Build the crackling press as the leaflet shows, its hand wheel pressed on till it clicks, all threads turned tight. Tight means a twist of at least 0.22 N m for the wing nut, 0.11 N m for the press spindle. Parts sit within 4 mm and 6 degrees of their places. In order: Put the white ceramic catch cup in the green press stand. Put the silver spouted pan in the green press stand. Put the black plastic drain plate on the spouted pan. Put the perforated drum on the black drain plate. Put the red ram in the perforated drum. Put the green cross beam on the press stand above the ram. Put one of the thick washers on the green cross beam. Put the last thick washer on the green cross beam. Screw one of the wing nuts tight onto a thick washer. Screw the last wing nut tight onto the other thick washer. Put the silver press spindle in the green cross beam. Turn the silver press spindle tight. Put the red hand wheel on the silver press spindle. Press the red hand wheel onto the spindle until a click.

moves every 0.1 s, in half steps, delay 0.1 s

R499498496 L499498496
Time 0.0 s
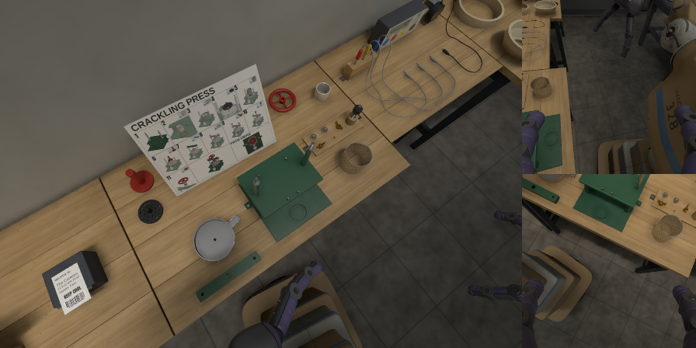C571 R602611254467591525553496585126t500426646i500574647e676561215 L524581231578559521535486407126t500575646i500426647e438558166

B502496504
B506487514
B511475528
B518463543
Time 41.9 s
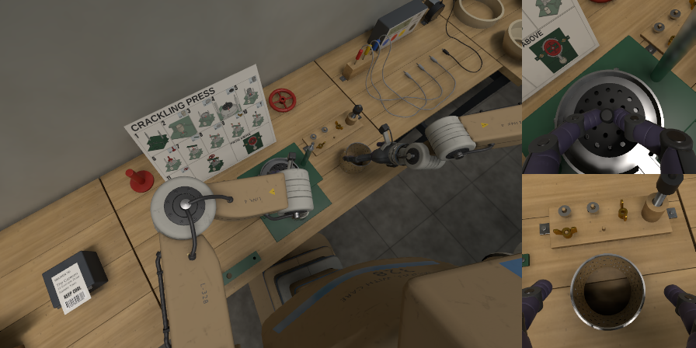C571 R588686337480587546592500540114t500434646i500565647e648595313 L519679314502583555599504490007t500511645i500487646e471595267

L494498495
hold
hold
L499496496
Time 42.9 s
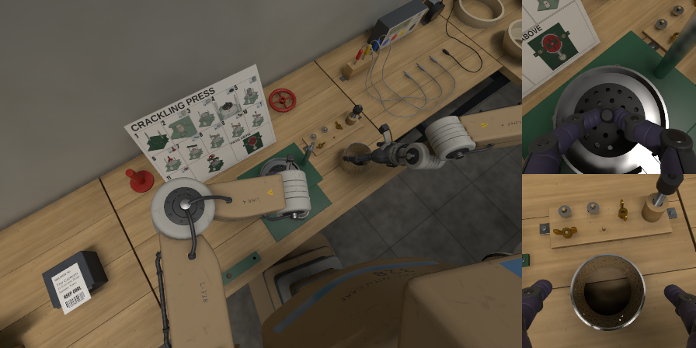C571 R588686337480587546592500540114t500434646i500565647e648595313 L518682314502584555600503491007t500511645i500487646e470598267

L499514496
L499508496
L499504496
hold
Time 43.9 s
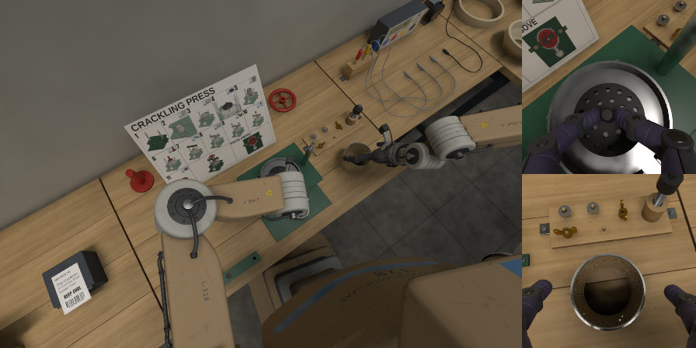C571 R588686337480587546592500540114t500434646i500565647e648595313 L518684314502584555600503491013t500514645i500485646e470599268

Lt500511500i500491500
Lt500507500i500494500
hold
R499498498
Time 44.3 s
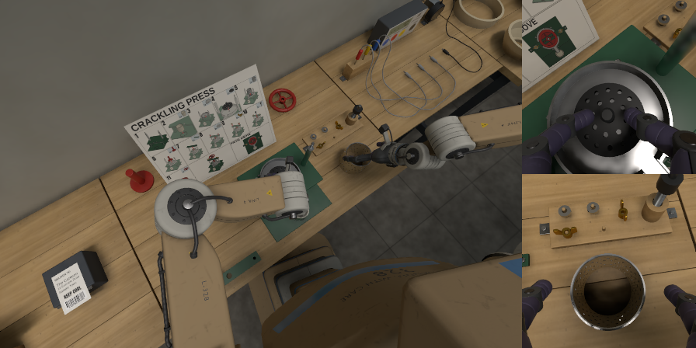C571 R588686337480587546592500540114t500434646i500565647e648595313 L518684314502584555600503491030t500523646i500477647e470599268

R498510499499498498500
R498522499
R497532497
R499536498
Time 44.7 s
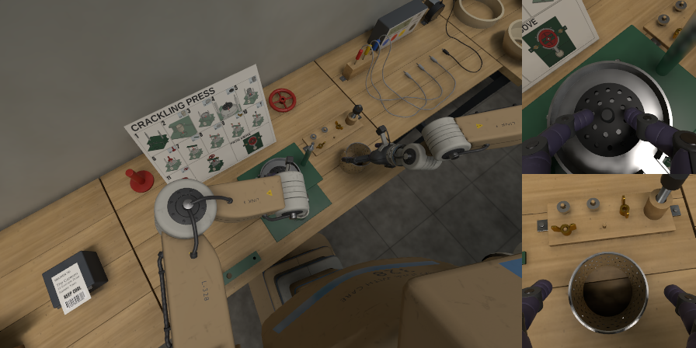C571 R588691338480587545591500541114t500434646i500565647e647598314 L518684314502584555600503491030t500523646i500477646e470599268

R499532496
R499524498
R499512496
hold
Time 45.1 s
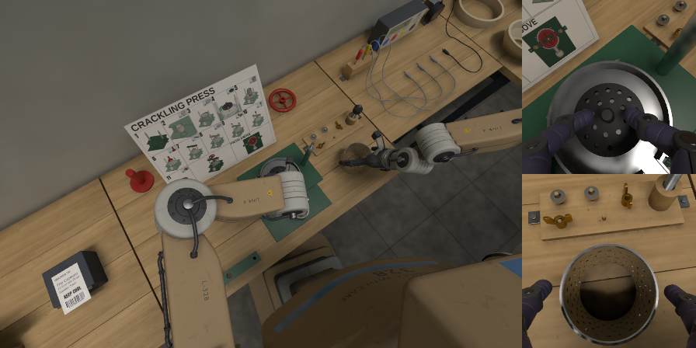C571 R588696338480587545591500541114t500434646i500565647e647603314 L518684314502584555600503491030t500523646i500477646e470599268

R499498496
hold
Rt500506500i500495500 L499494496t500507500i500494500
Rt500512500i500489500 L499480496t500514500i500486500
R499496498t500511500i500489500 L498462499498500501500
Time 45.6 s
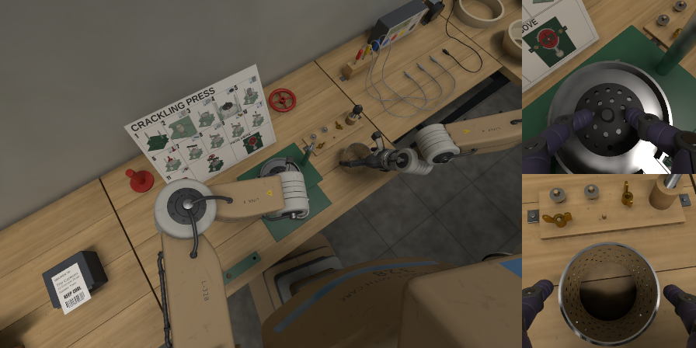C571 R588696337480587545591500541104t500440646i500560647e647603314 L518683314502583555600503491041t500530646i500472647e470599268

Rt500508500i500489500 L490442509495498504500
Rt500505500i500489500 L478428523491496505500
Rt500504500i500489500 L448430536489492505500
Rt500498500i500494500 L418448539487490506500
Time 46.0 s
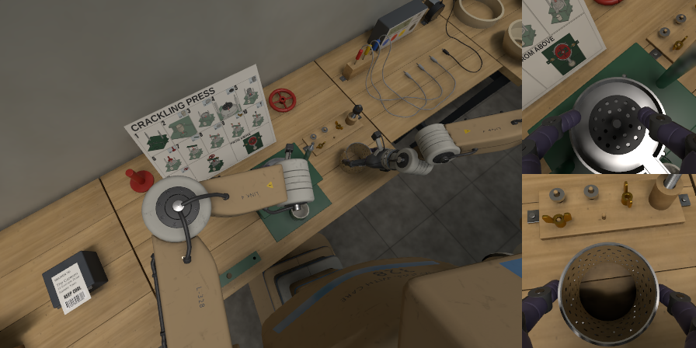C571 R588696338480587545591500541088t500446646i500551647e647603314 L514671318499586550600505494057t500537646i500463646e469589266

Rt500508501i500481499 L390464524492490500500
Rt500518501i500469497 L375478502499492496500
Rt500522500i500468496 L368488485505494494500
Rt500526498i500464494 L367496479505494496500
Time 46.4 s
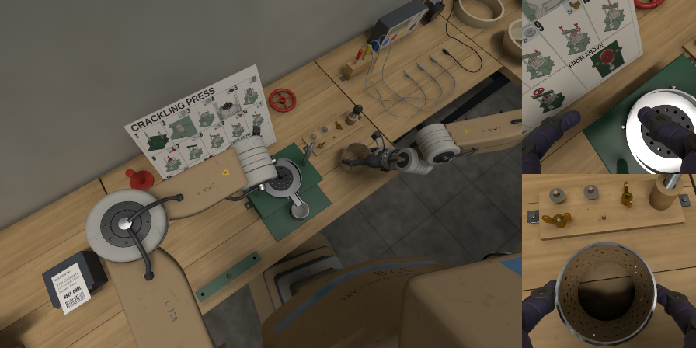C571 R588696338480587545591500541086t500446647i500548647e647603314 L489666321497588548600504500057t500537646i500463646e450587257

Rt500527497i500464493 L369502481506494498500
L369506481506494498500
Rt500525498i500463493 L369506481504494499500
R499494498 L367508481504494499500e437518423
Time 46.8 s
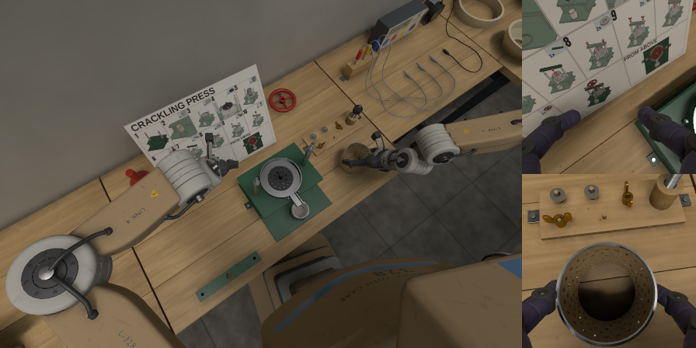C571 R588696337480587545591500541085t500447646i500548647e647603314 L459667317496586551600502504057t500537646i500463646e433591241

R499482498 L368508483504494499500e449516426
R499470498 L367508481504494499500e459514433
R499462498 L368506479503494497500
R501462498 L370506478503496497500
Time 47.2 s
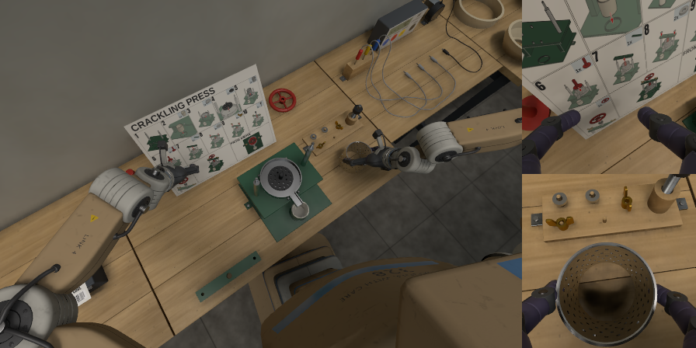C571 R588692337480587545591500541085t500447646i500548647e648600314 L435669314496585553600500508057t500537646i500463646e423593226

R501474498 L368510479503498497500
L371510482504498499500
L376510497502490499500
L388510517502482501500
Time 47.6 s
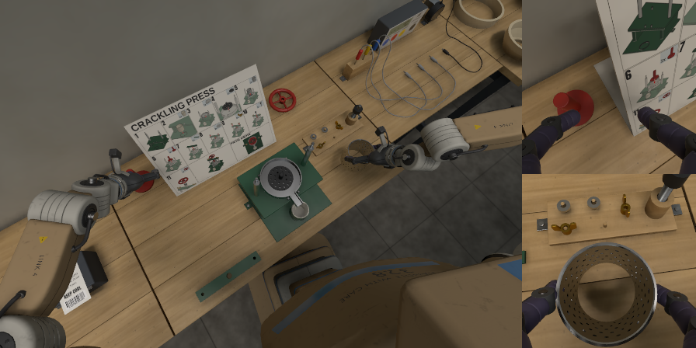C571 R588689337480587545591500541085t500447646i500548647e648598314 L405672312495584554599498513057t500537646i500463646e421597220

R502496499 L414520532501478504500
L445532533499478504500
L476538524e523520556
L495534510501492502500e515516531
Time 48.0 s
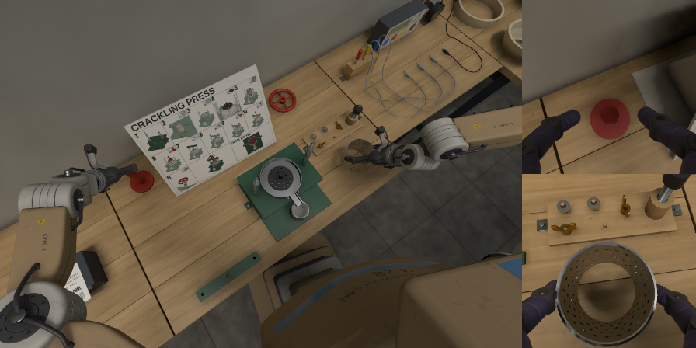C571 R587689338480587545591500541085t500447646i500548647e648598314 L394678317488584552597499523057t500537646i500463646e425601231

L502520499
hold
hold
L504496499
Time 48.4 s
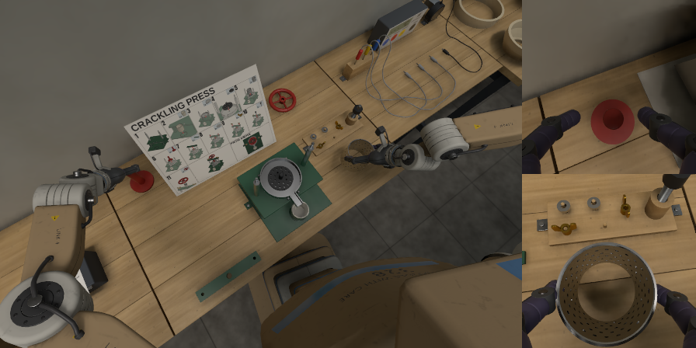C571 R588689337480587545591500541085t500447646i500548647e648598314 L394681317487584553597500525057t500537646i500463646e425602232

R501496498
hold
L506496498
L508496500
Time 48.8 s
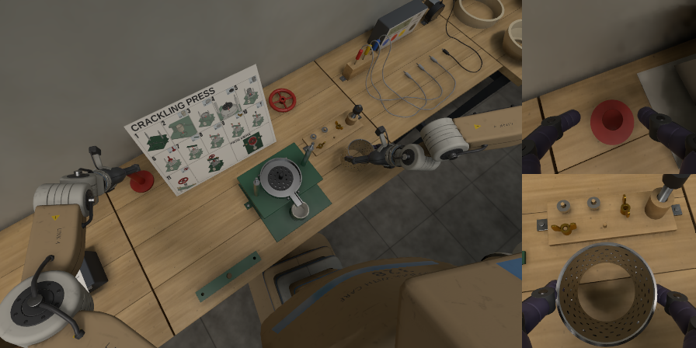C571 R588689337480587545591500541085t500447646i500548647e648598314 L394681317487584553597500525057t500537646i500463646e425602232

hold
hold
hold
R485488505500498500500
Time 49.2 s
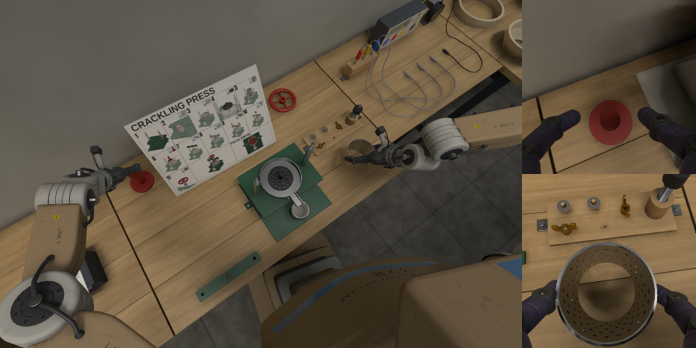C571 R588689337480587545591500541085t500447646i500548647e648598314 L395681318486584553597500525057t500537646i500463646e425602232

R467478514500496500500
R437464527500494500500 L501496498
R415456538500492500500
R395448546501490502500
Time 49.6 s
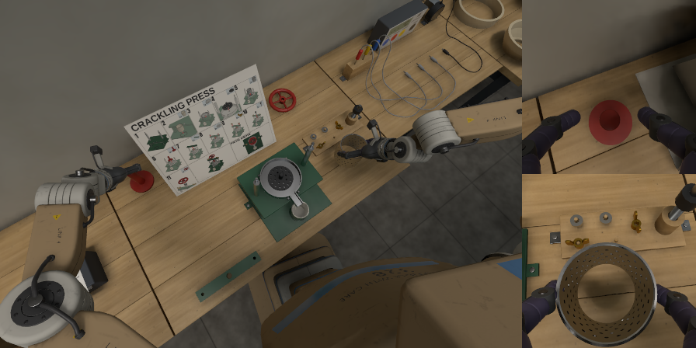C571 R576684343478587544590500544085t500447646i500548647e638594316 L395681318486584553597500525057t500537646i500463646e425602232

R386442551501490502500e403468510
R383442543500488500500
R380442532500484500500
R375444508501474502500
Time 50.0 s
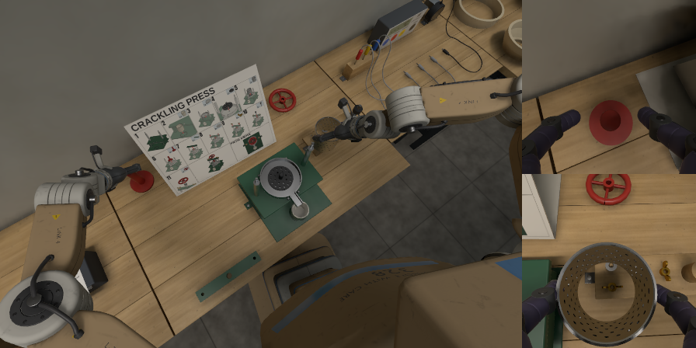C571 R551673352475587541585500552085t500447646i500548647e618588317 L395681318487584553597500525057t500537646i500463646e425602232

R380446484502466501500
R388450452503454503500
R403458427504446505500
R427464401504442505500
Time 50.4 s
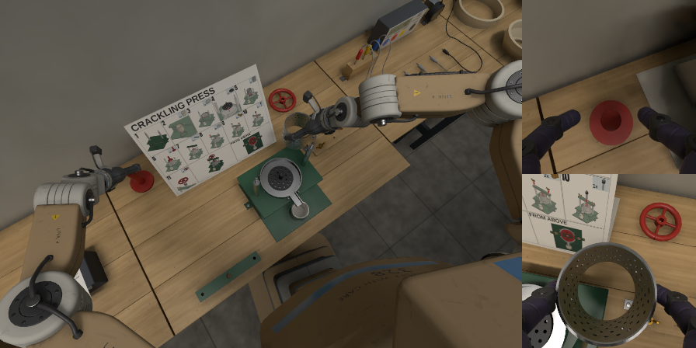C571 R527664344462587533566500575085t500447646i500548647e605584315 L395681318487584553597500525057t500537646i500463646e425602232

R449466384501442504500
R475478382500448500500
R493492393499456498500
R502520424499470498500
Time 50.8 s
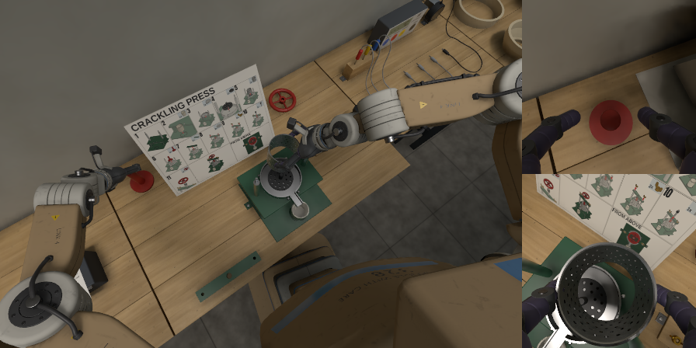C571 R519660321452586518534499594085t500446646i500548647e604581313 L395681318487584553597500525057t500537646i500463646e425602232

R504542459498484501500
R505550482
R505542494
R504522499500500500500
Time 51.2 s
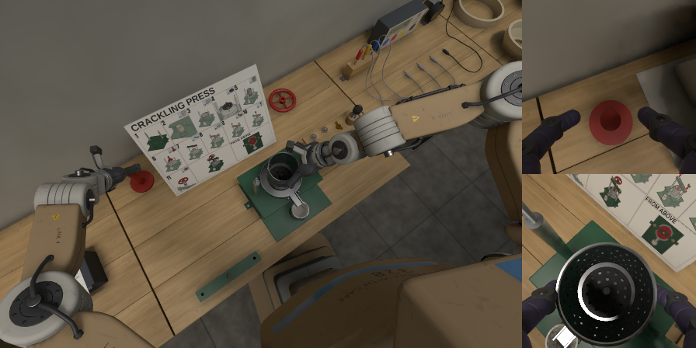C571 R519669315451586514527500596085t500447646i500548647e603587315 L395681318487584553597500525057t500537646i500463646e425602232

R504506499
hold
hold
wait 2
R506496498
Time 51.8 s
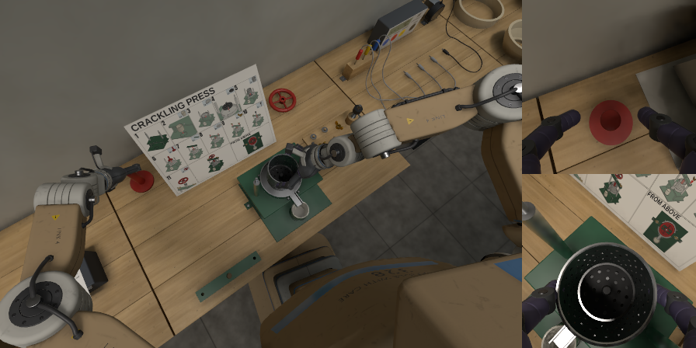C571 R519671315452586514527500596085t500447646i500548647e603588315 L395681318487584553597500525057t500537646i500463646e425602232

R508496500
hold
hold
L503496497
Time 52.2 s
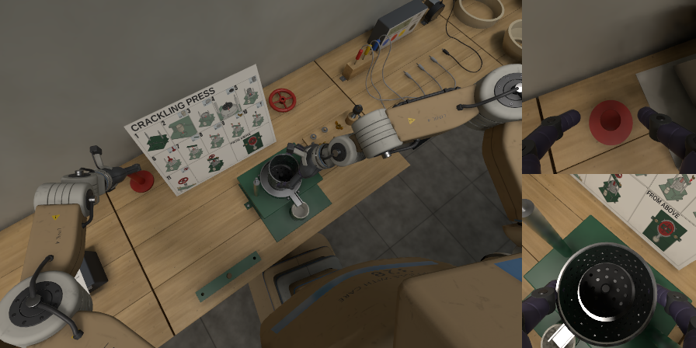C571 R520671315452586514527500596085t500447646i500548647e604588315 L395681318487584553597500525057t500537646i500463646e425602232

hold
R501498498
R499504498
R499510498500502500500
R501512498e487506498
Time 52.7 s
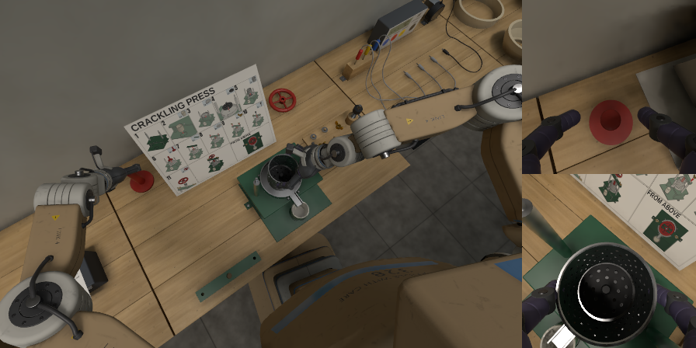C571 R519673315452587514528500596085t500447646i500548647e603589315 L395681318487584553597500525057t500537646i500463646e425602232

R501512498
R501508498
R504508499
R504502499
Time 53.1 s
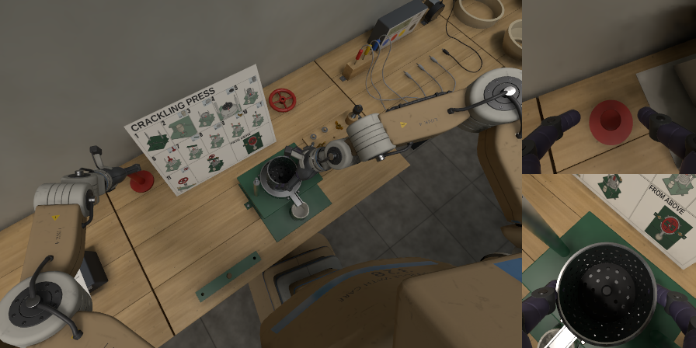C571 R519675315452586514528500596085t500447646i500548647e602590315 L395681318487584553597500525057t500537646i500463646e425602232

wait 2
Rt500517500i500475498
Rt500504500i500494500
Rt500498500i500501500
Rt500496500i500503500
Rt500494500i500507500
Rt500487500i500516500
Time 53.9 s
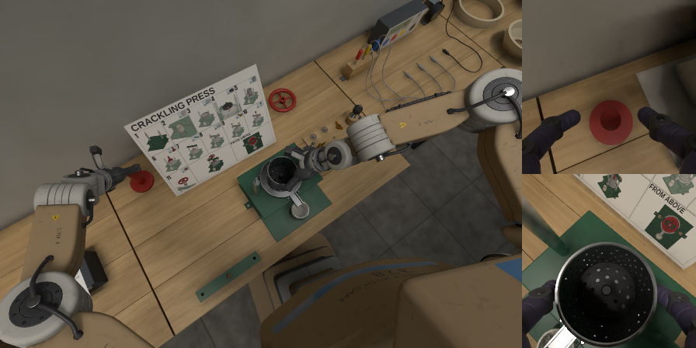C571 R519675315452586514528500596093t500442646i500552647e602590315 L395681318487584553597500525057t500537646i500463646e425602232

Rt500492500i500513500
Rt500497500i500507500
hold
Rt500506500i500497500 Lt500497500i500503500
R504482499t500515500i500489500 L503504497t500495500i500505500
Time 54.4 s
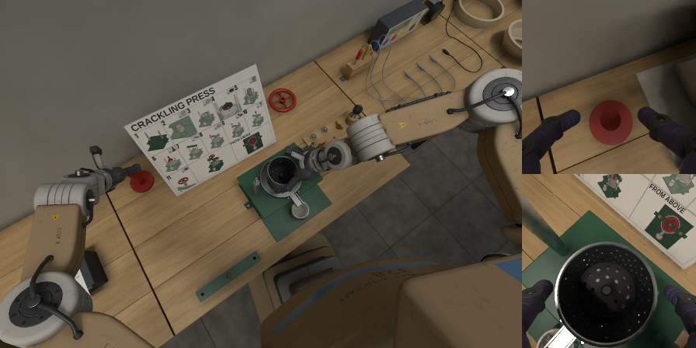C571 R519675315452586514528500596111t500436646i500563647e602590315 L395681318487584553597500525057t500537646i500463646e425602232

R504466499t500512500i500489500 L505516496
R506446507499498498500i500489500 L507528496501502502500t500496500i500505500
R511432517499496496500t500492500i500489500 L507534496t500496500i500505500
R532436538499496496500i500489500 L505530494t500496500i500505500
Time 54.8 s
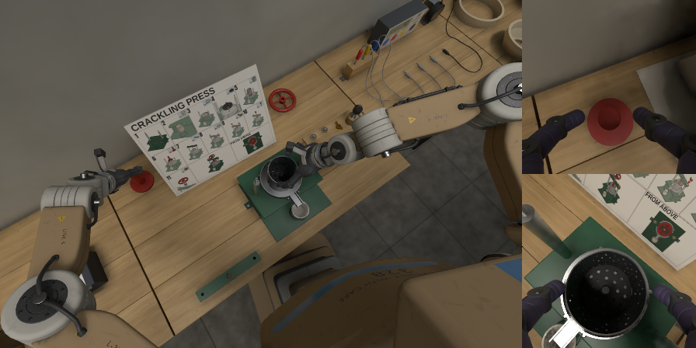C571 R520666317453587513526500596088t500446646i500550647e604584314 L395687317487584553597500524045t500531646i500469647e425605232

R556450554498498494500i500489500 L503524497t500496500i500505500
R586470551499510496500i500489500 L504512499t500496500i500505500
R611480538500526500500i500488500 Lt500496500i500505500
R626492523501536502500t500509500i500498500 Lt500496500i500505500
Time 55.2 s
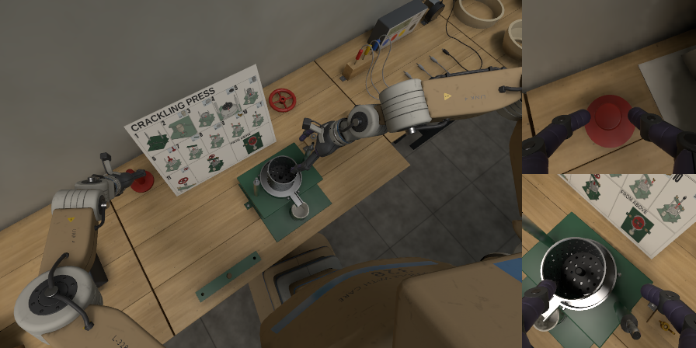C571 R539659328455588518537500593080t500438646i500535647e620579315 L395691317487584553597500524033t500525646i500476647e426607233

R627494519501538502500t500520500i500487498 Lt500496500i500505500
R627496520501538502500t500513500i500495500e599498483 Lt500496500i500505500
R628496524501538502500t500513499i500496500e597498475 Lt500496500i500505500
R628496524500540500500t500509499 Lt500496500i500502500
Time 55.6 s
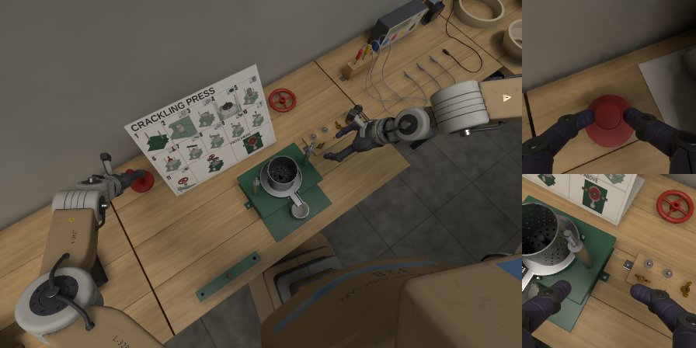C571 R562658332459587528557500582058t500455646i500529647e642579311 L395691317486584553597500524025t500521646i500480647e426608233

R628496522500540500500t500509500 Lt500496501i500499500
R627498520502540499500t500508500i500499500 Lt500499500i500505499
R625500521501538498500t500510499i500484496 Lt500489496i500521492
R624496524499538498500t500502500i500501500 L501496498t500480490i500535483
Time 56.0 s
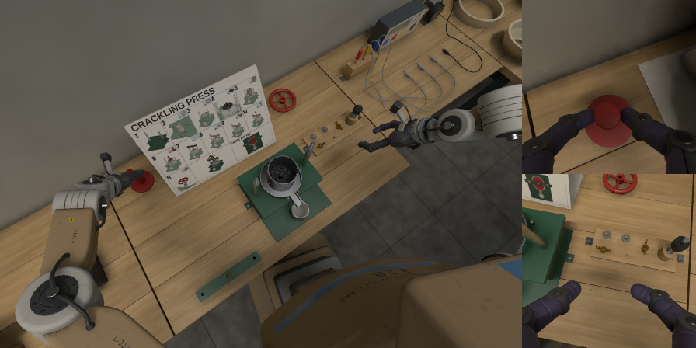C571 R588658337468587539577500563043t500467646i500527646e661582303 L395690317486584553597500524021t500519646i500481647e426608233

R620492523499536498500t500503500 Lt500475487i500538478
R597502517499530498500i500508502 Li500537479
R570516512501522498500 Lt500475488i500538479
R540528507502514499500i500501500e512514490
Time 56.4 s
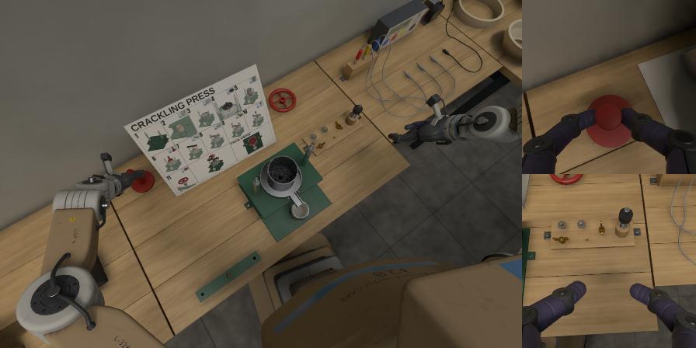C571 R608659341477587544589500546044t500469646i500529647e674588294 L396691317486584553597500524019t500518645i500482646e426608233

R517532501
R504520499
R501508498
hold
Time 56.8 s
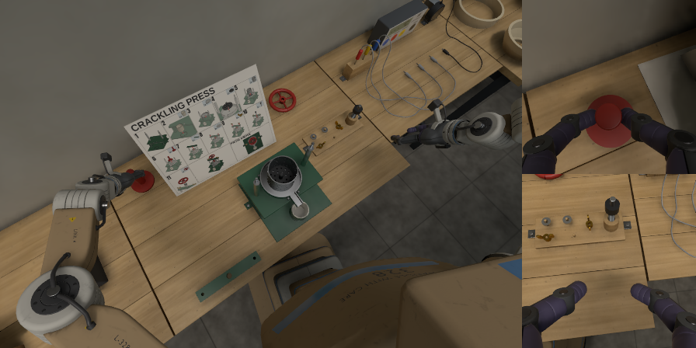C571 R610664341478587545590500543044t500469646i500530647e675590294 L396691317486584553597500524019t500518645i500482646e426608233

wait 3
R499496498 L501494496
L499494496
R499498496
hold
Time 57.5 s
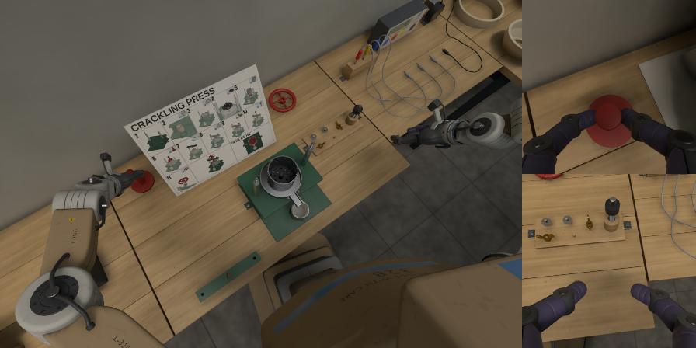C571 R609664341478587545590500543044t500469646i500530647e675590294 L395690317486584553597500524019t500518645i500482646e426608233

hold
L503482497
L503468497
L501460498
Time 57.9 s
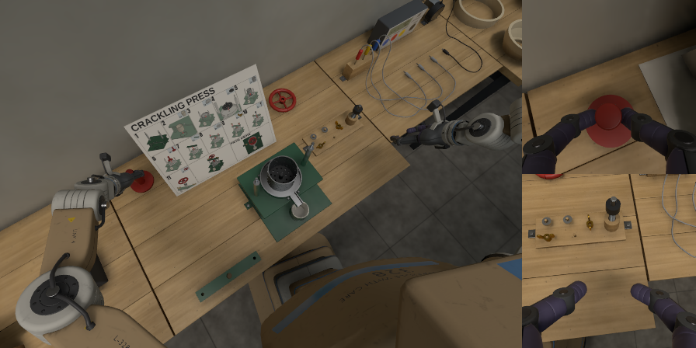C571 R609664341478587545590500543044t500469646i500530647e675590294 L395689317486584553597500524019t500518645i500482646e426606232

L501460498
L501472498
hold
hold
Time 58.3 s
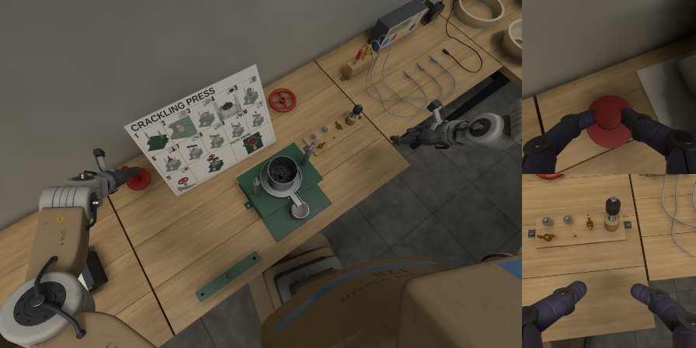C571 R609664341478587545590500543044t500469646i500530647e675590294 L395683317486584553597500524019t500518645i500482646e425603231

hold
hold
hold
L503496497
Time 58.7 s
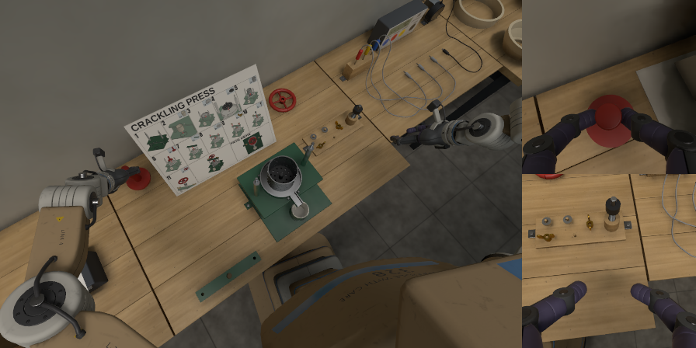C571 R609664341478587545590500543044t500469646i500530647e675590294 L395683317486584553597500524019t500518645i500482646e425603232

hold
hold
hold
L511484486500502500500
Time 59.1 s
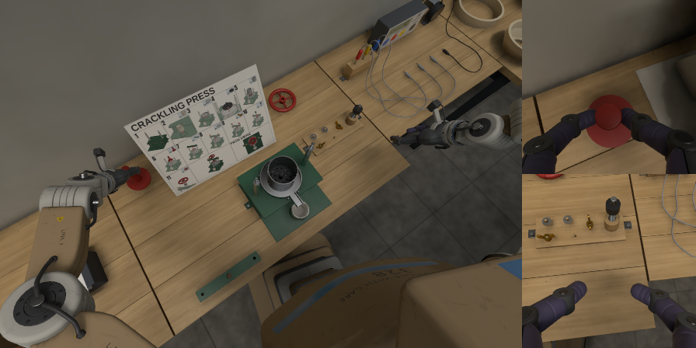C571 R609664341478587545590500543044t500469646i500530647e675590294 L395683317486584553597500524019t500518645i500482646e425603232

L521472473
R501496498 L537450456498504501500
L551436441496506501500
L568426434496508501500
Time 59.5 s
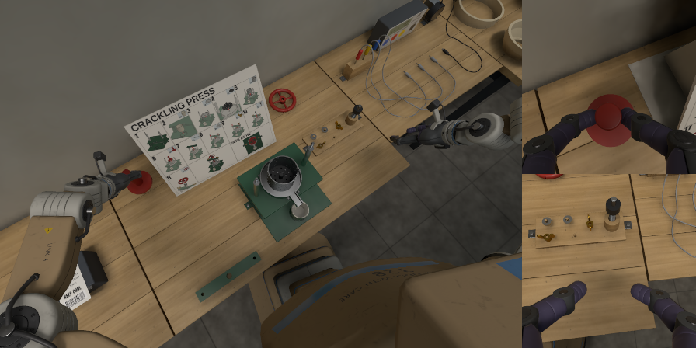C571 R609664341478587545590500543044t500469646i500530647e675590294 L402675309487584552598501522019t500518645i500482646e421597221

L583424436496510501500
L603428453498514499500
L613438474498514499500
L622448497499516498500
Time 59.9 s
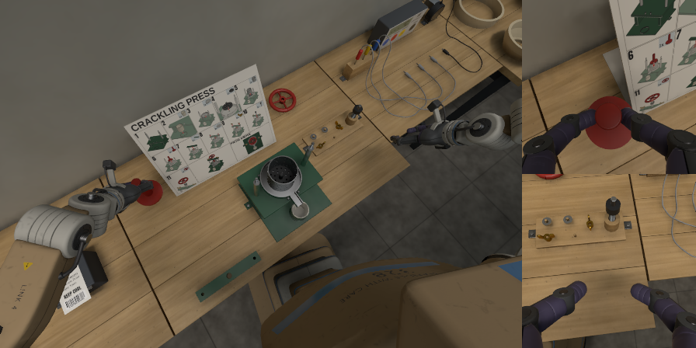C571 R609664341478587545590500543044t500469646i500530647e674590294 L424661300491585552599502513019t500518645i500482646e419591211

L627456514501516498500e516466541
L627462527501516498500e524464560
L625464534501514498500e532464572
L626464538501516498500e540462578
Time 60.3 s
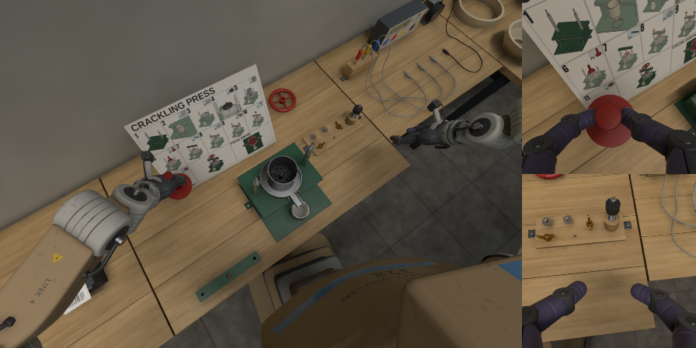C571 R609664341478587545590500543044t500469646i500530647e674590294 L450654306498584554600501502019t500518645i500482646e423584221

L624462536502516499500
L622462537502514499500
L622464537502514499500
L620466533504514499500
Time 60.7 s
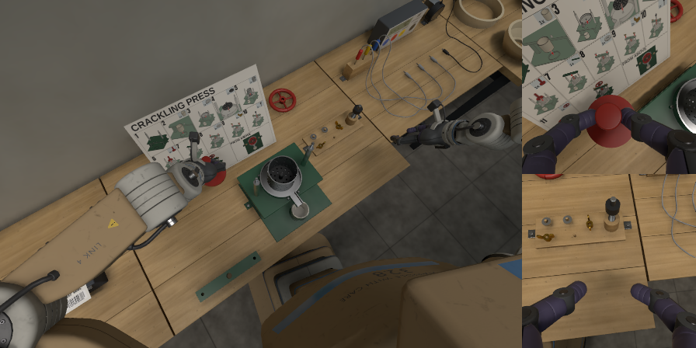C571 R610664341478587545590500543044t500469646i500530647e674590294 L475647314503584555600502492019t500518645i500482646e434577237

L624466530504514499500
L625468521504516499500
L624470511502516499500
L623472492500516500500e577472542
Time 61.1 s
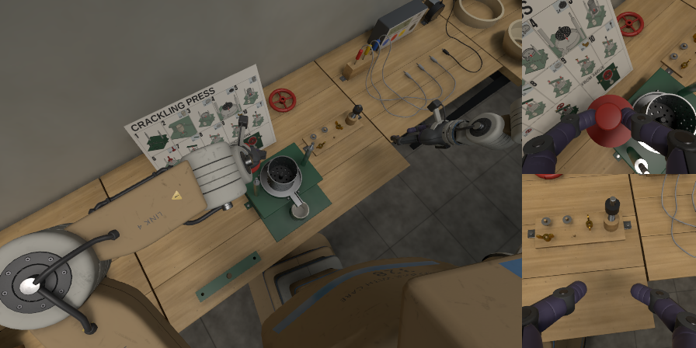C571 R610664341478587545590500543044t500469646i500530647e674590294 L498642319508583555598502483019t500518645i500482646e449572249

L617476478498516499500e574472532
L588496474498514499500e556488525
L560514476498510499500
L529528485
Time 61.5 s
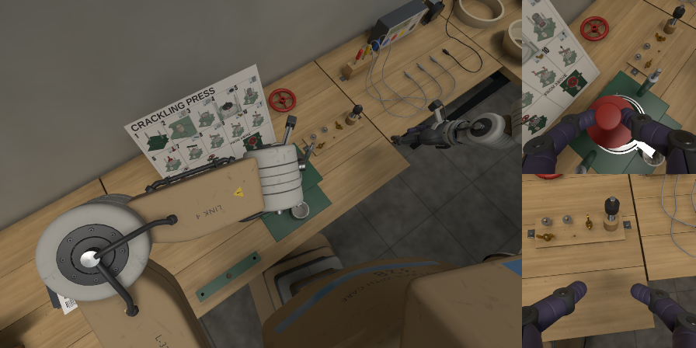C571 R610664341478586545590500543044t500469646i500530647e674590294 L517642315513584553596501474019t500518645i500482646e461568255

L510530491
L499520496
hold
hold
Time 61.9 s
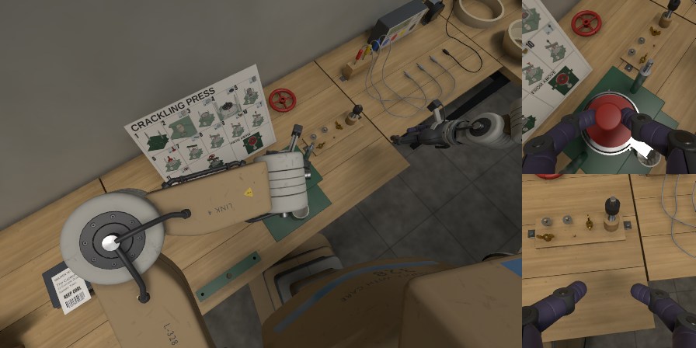C571 R610664341478587545590500543044t500469646i500530647e674590294 L519646314514584553596501473019t500518645i500482646e462571257

hold
hold
L497496497
L494496495
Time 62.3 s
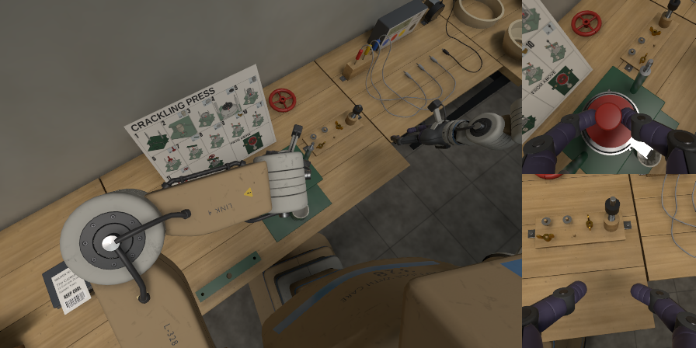C571 R610664341478587545590500543044t500469646i500530647e674590294 L519646314514584553596501473019t500518645i500482646e462571257

L494496495
hold
hold
L499506498501500502500
L500514500
